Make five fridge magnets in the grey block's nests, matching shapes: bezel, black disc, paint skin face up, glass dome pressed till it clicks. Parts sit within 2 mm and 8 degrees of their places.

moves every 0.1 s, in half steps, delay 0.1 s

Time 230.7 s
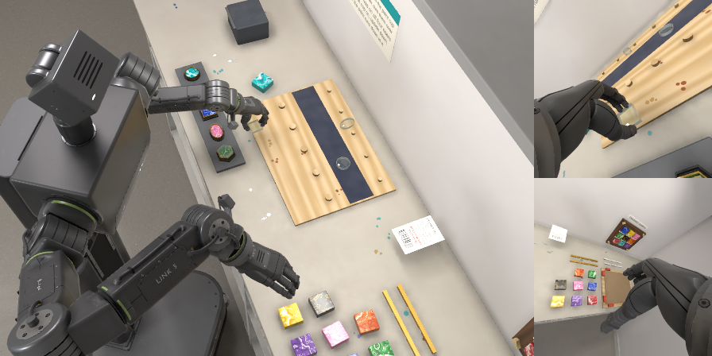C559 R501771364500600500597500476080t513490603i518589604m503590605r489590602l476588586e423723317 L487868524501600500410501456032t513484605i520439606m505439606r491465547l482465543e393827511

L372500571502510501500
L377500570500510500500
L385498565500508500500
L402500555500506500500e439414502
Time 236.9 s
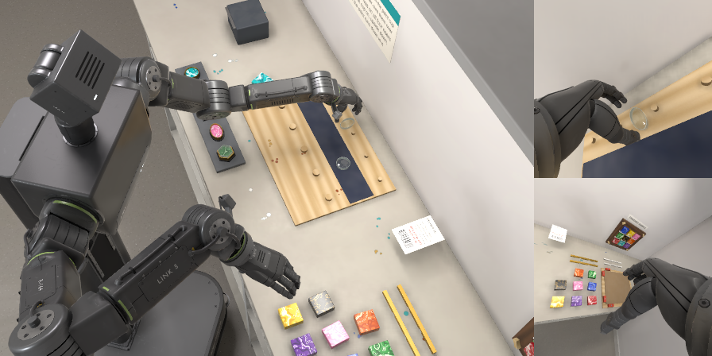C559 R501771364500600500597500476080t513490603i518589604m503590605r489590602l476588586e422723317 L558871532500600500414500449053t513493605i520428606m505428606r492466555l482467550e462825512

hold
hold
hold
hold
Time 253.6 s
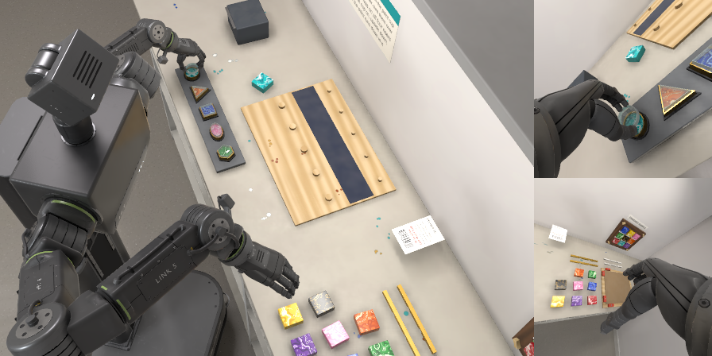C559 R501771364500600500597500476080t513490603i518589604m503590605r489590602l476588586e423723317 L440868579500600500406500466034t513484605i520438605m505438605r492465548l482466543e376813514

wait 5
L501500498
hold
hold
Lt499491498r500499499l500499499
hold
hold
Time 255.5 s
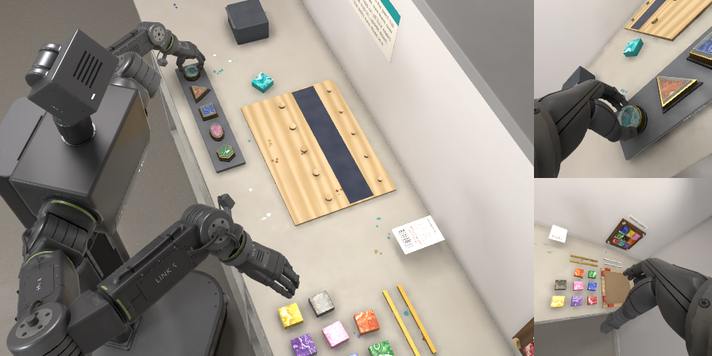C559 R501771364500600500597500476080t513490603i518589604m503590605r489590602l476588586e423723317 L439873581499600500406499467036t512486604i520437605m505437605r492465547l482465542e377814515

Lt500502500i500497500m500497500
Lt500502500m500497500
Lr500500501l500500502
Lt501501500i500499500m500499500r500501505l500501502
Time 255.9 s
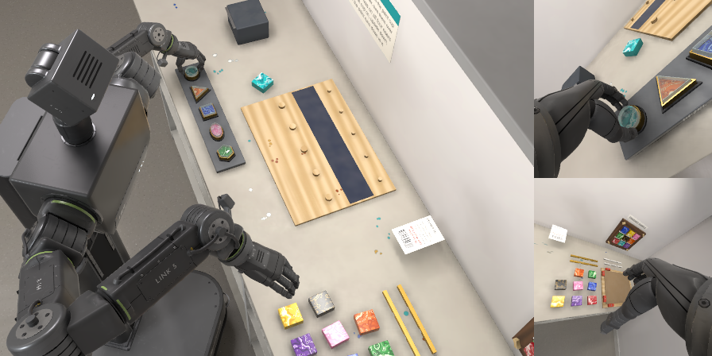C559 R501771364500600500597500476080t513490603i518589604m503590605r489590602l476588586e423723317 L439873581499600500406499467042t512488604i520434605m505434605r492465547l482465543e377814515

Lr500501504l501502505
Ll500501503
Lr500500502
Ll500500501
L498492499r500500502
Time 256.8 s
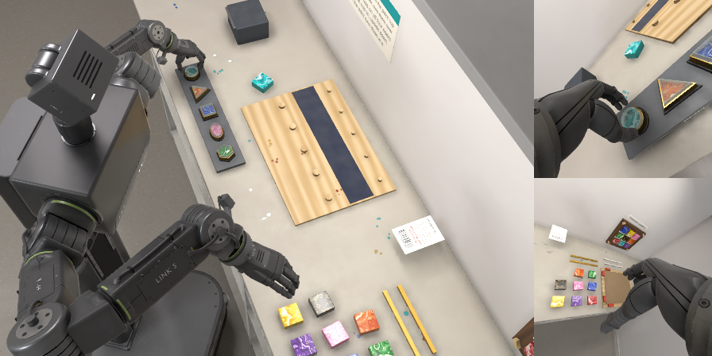C559 R501771364500600500597500476080t513490603i518589604m503590605r489590602l476588586e423723317 L439870581499600500406499467042t512488604i520433605m505433605r492466555l482467549e377813515

L499486502
hold
hold
hold
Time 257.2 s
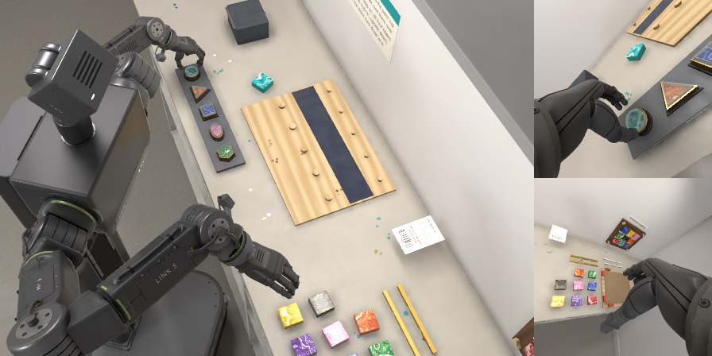C559 R501771364500600500597500476080t513490603i518589604m503590605r489590602l476588586e423723317 L439868581500600500405500468042t512488604i520433605m505433605r492466556l482467550e376812515

Li500499500
Lt513493501i500491500m500496501r500500501
Lt535477495i501476496m500483502r499500515l500501505
Lt544458482i502461487m500464498r497481539l498495523
Lt531446467i502458478m499450485r494438539l489465537
Lt498444462m499462484r494416510l480438520
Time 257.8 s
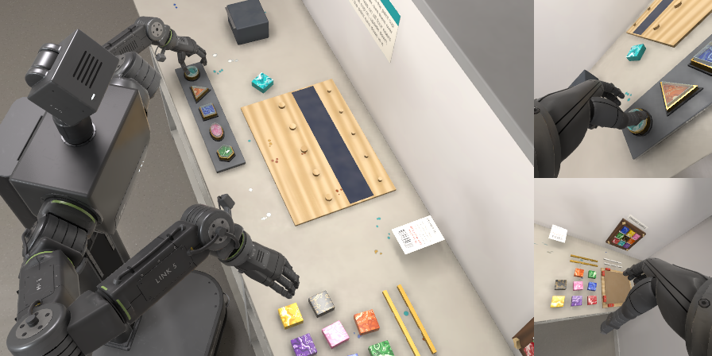C559 R501771364500600500597500476080t513490603i518589604m503590605r489590602l476588586e423723317 L439868581500600500405500468044t547468600i521409601m505414607r491465575l485467559e376812515

Lt488463473m499481488r496434487l486440499
Lt490485489m499492493r500477489l497464486
Lt497500501i497508508m499501501r501498497l501490493
Lt498512509i492532522m499531514r501520511l502502501
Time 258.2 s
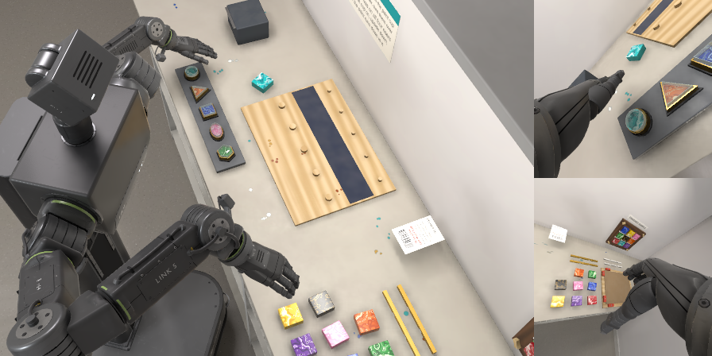C559 R501771364500600500597500476080t513490603i518589604m503590605r489590602l476588586e423723317 L439868581500600500405500468023t550414563i522381583m504376591r485383587l465403577e376812515

Lt490524511i492559523m500573504r503560507l506532512
Lt480533506i496566512m502578473r505576478l513560496
Lt473534497i499543501m502550458r505555460l513557473
Lt481524495r503521464l503532465
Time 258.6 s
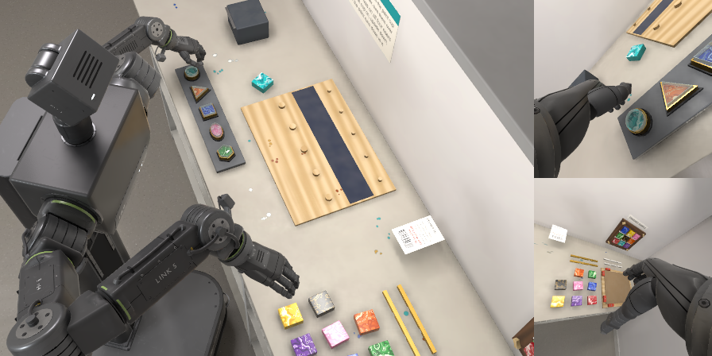C559 R501771364500600500597500476080t513490603i518589604m503590605r489590602l476588586e423723317 L439868581500600500405500468000t534442574i514447608m504457583r490458583l477450582e376812515

Lt489513497i500506498l505507477
Lt495505497m500501496r500501494
L500500500t496502497r500500496l501500497
L500508500500498500500
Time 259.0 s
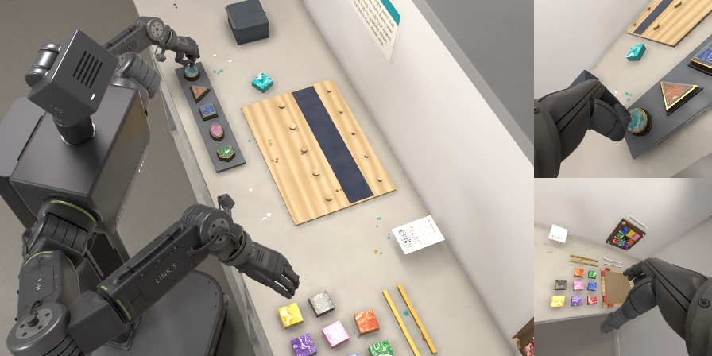C559 R501771364500600500597500476080t513490603i518589604m503590605r489590602l476588586e423723317 L439868581500600500405500468000t520462571i514458605m505463563r492466558l481467551e376812515

L500516500t499501499r500500499
L498522499t499500498
L498522499i500499501
L498520499
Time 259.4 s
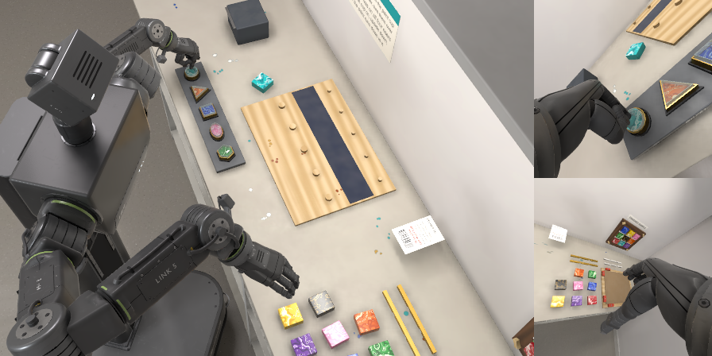C559 R501771364500600500597500476080t513490603i518589604m503590605r489590602l476588586e423723317 L439870581500600500405500467000t518464569i515461604m505464562r492466555l481468550e377813515

L498518499
Li500499500
Li499498501
hold
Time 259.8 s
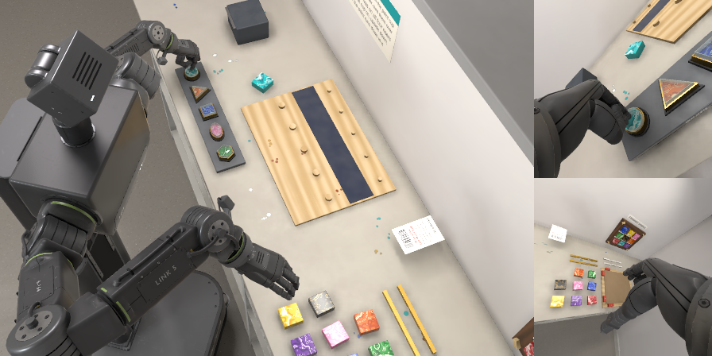C559 R501771363500600500597500476080t513490603i518589604m503590605r489590602l476588586e423723317 L439871581500600500406500467000t518463568i515462604m505464562r492466555l481468550e377814515

L496516500
Li499494502
hold
Li499493502
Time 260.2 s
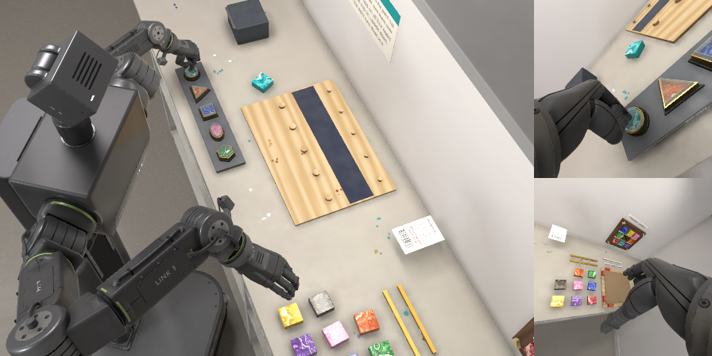C559 R501771363500600500597500476080t513490603i518589604m503590605r489590602l476588586e423723317 L439871581500600500406500467000t518463568i515464603m505464562r492466555l481468550e377814515

Li499492503
hold
Li498492503
L498512499i498491503
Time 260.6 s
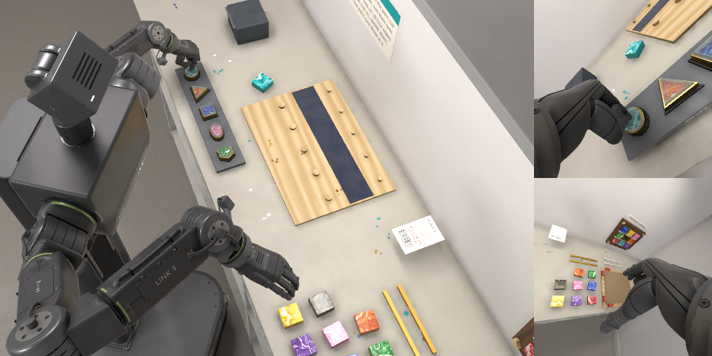C559 R501771363500600500597500476080t513490603i518589604m503590605r489590602l476588586e423723317 L439871581500600500406500467000t518463568i515464603m505464562r492466555l481468550e377814515

L500496496
L504482484
L515476454i498491502
L525474424i499498501
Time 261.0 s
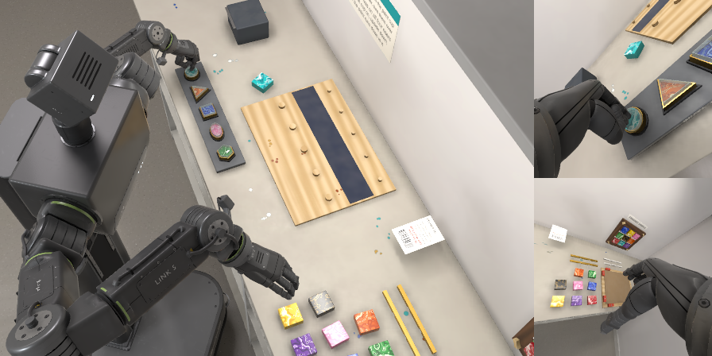C559 R501771363500600500597500476080t513490603i518589604m503590605r489590602l476588586e423723317 L439870580500600500406500467000t518463568i514458605m505464562r492466555l481468550e376813514

L530482404i500503499
L530490404i501504499
L522504427
L517516451
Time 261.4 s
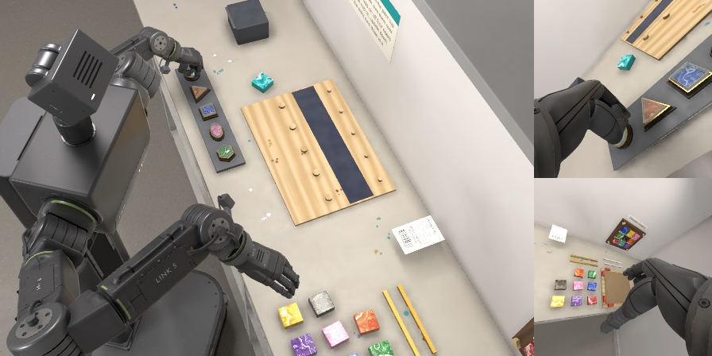C559 R501771363500600500597500476080t513490603i518589604m503590605r489590602l476588586e423723317 L444867566499600501406500467000t518463568i514459605m505464562r492466555l481468550e372814505

L507524475
L504526489
L499522497
L498520499
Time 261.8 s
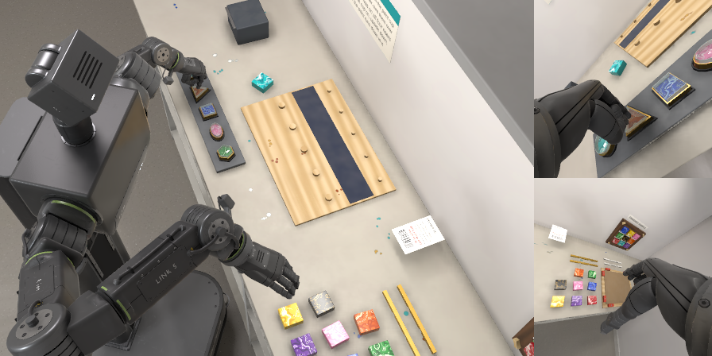C559 R501771364500600500597500476080t513490603i518589604m503590605r489590602l476588586e423723317 L445870561500600500406500467000t518463568i515460605m505464562r492466555l481468550e372815503

hold
hold
Li499498501
hold
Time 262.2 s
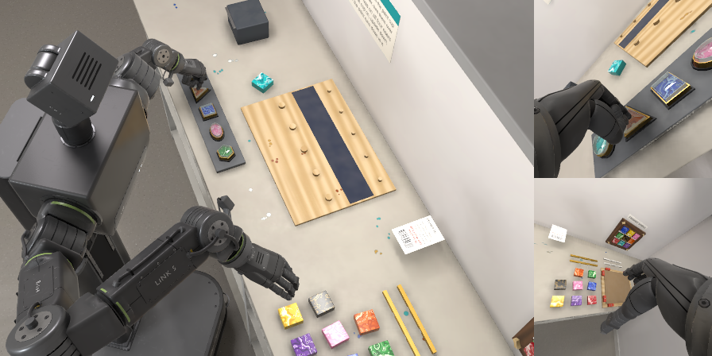C559 R501771363500600500597500476080t513490603i518589604m503590605r489590602l476588586e423723317 L445871561500600501406501467000t518463568i515461604m505464562r492466555l481468550e372816503

hold
L498512499
L500498496
L503482486
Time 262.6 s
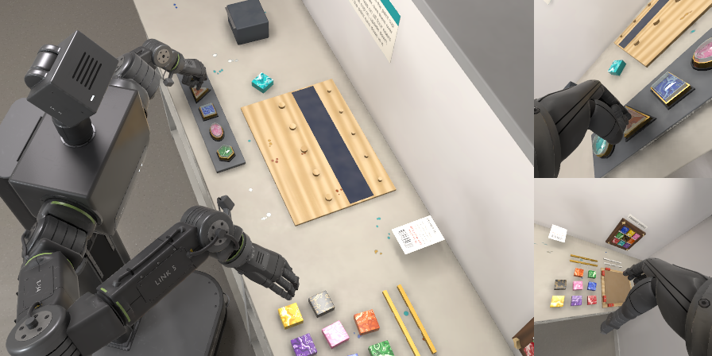C559 R501771363500600500597500476080t513490603i518589604m503590605r489590602l476588586e423723317 L445871561500600500406500467000t518463568i515462604m505464562r492466555l481468550e372816503

L515476461500510500500i499496501
L527474435500518500500i499498501
L537482414500524500500i500499500
L540492408498526499500e499508476
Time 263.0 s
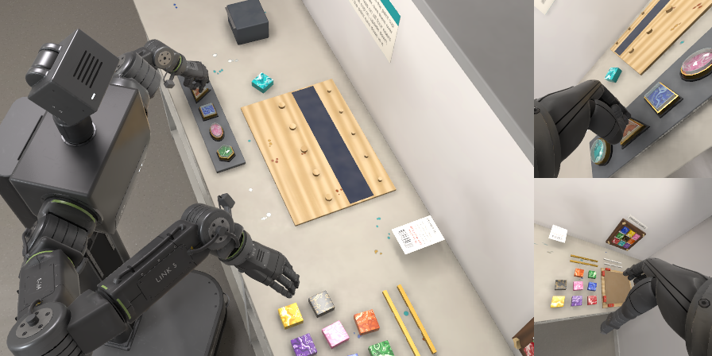C559 R501770364500600500597500476080t513490603i518589604m503590605r489590602l476588586e423723317 L449868553500600500403500474000t518463568i514460605m505464562r492466555l481468550e371815501

L533504425498522499500
L521516450
L510522474500508500500
L504524489
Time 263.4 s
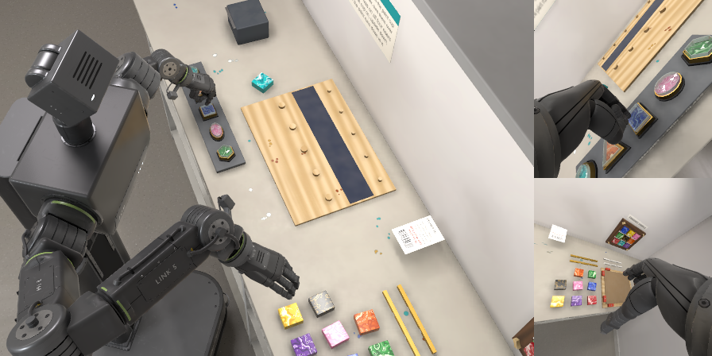C559 R501771363500600500597500476080t513490603i518589604m503590605r489590602l476588586e423723317 L453869543500600500401500483000t518463568i515459604m505464562r492466555l481468550e371817498

L501522496
L500520500
L498518499i499496501
Li499496502
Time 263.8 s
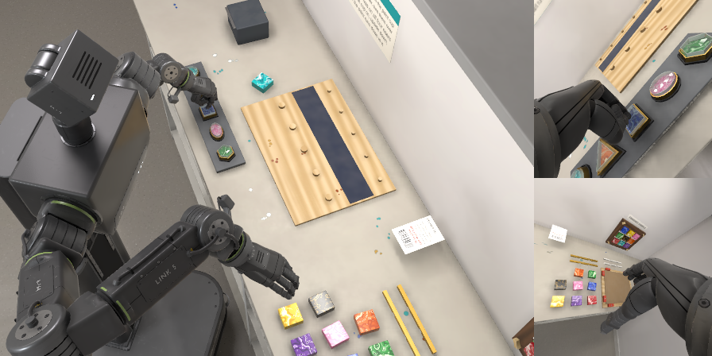C559 R501771363500600500597500476080t513490603i518589604m503590605r489590602l476588586e423723317 L454871542500600501401500484000t518463568i515462604m505464562r492466555l481468550e372817498

hold
hold
L500498496i499497501
L503482486
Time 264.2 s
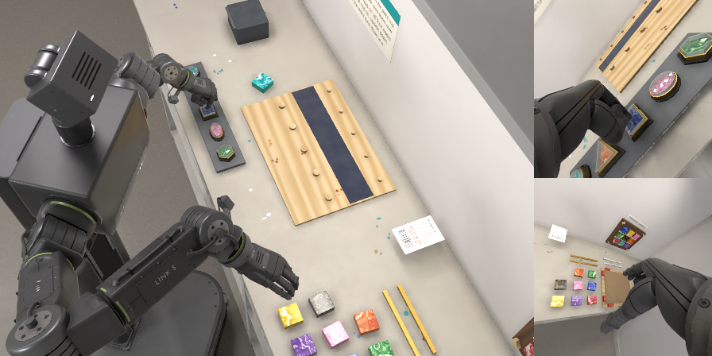C559 R501771363500600500597500476080t513490603i518589604m503590605r489590602l476588586e423723317 L454871542500600501401500484000t518463568i515462604m505464562r492466555l481468550e372817498

L515476461498508499500i499496501
L525474435500518500500i500499501e489488502
L533482414500524500500i500501500e488484510
L533492408500526500500i500501500
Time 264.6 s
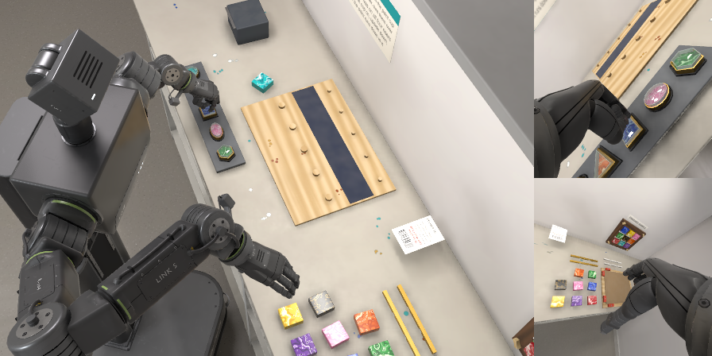C559 R501771364500600500597500476080t513490603i518589604m503590605r489590602l476588586e423723317 L456868536500600500401500489000t518463568i514459605m505464562r492466555l481468550e371817497

L527504425498522499500
L519514450
L510522474498508499500
L504524489
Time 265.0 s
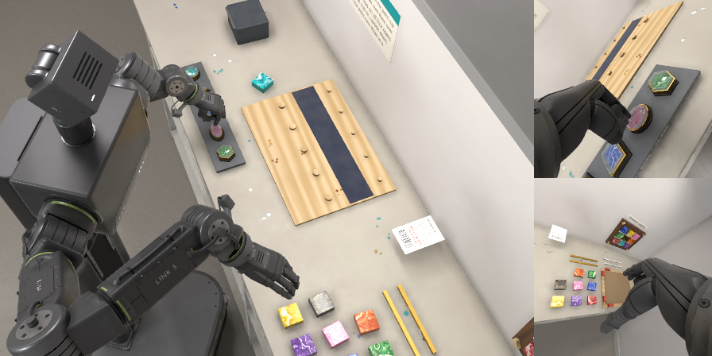C559 R501771363500600500597500476080t513490603i518589604m503590605r489590602l476588586e423723317 L461869524500600500400500500000t518463568i514460605m505464562r492466555l481468550e370816497

L501524496
L498520499
L496518499
hold
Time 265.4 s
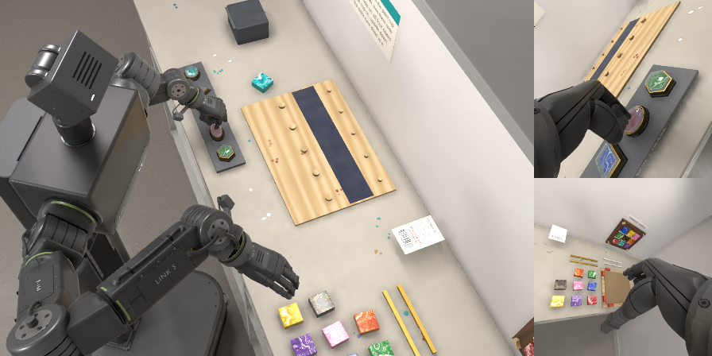C559 R501771363500600500597500476080t513490603i518589604m503590605r489590602l476588586e423723317 L461871524501600500400501501000t518463568i515461604m505464562r492466555l481468550e371817497

L496516500i500498501
hold
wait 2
L497498497i499497501
L500482489499502502500
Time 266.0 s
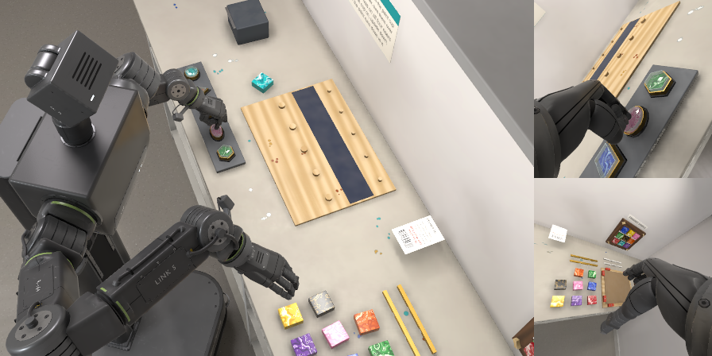C559 R501771363500600500597500476080t513490603i518589604m503590605r489590602l476588586e423723317 L461871523501600500400501501000t518463568i515462604m505464562r492466555l481468550e371817497

L507476475499512502500i499496501
L515474461500522500500i500498500
L522482442500534500500i500501500
L525490428500540500500i500499500
